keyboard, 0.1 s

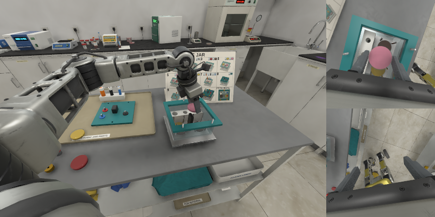R 361 92 40, 0 100 0, 68 0 -73, 110. L 131 310 414, 34 93 9, 26 0 -96, 57. Base. Camera 452, 0 62 78, 100 0 0

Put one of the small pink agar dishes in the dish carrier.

L> d9 f7 s3 e1 x3
